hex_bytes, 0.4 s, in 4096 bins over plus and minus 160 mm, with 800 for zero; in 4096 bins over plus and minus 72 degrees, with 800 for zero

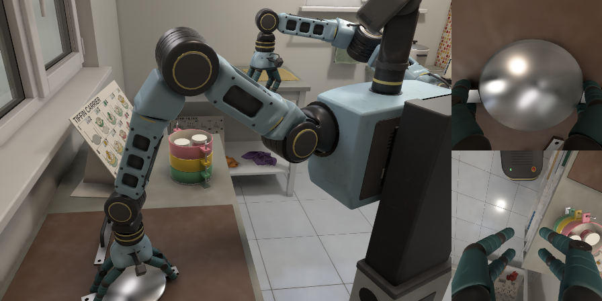R 126 335 1116, 0 100 0, -89 0 -46, 35, tips 19 -26 131, 19 26 131, -19 26 131, -19 -26 131. L -188 624 582, -1 100 0, -89 -1 -45, 112, tips 19 84 120, 19 -83 120, -19 -84 120, -19 84 120. Base. Camera 636, 1 44 90, 100 -2 0

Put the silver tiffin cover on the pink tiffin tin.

800800800800800800ADA8008008008008008008008008008008008005E44D68018037FF9CB000800800800800800800800800800800800800800800800
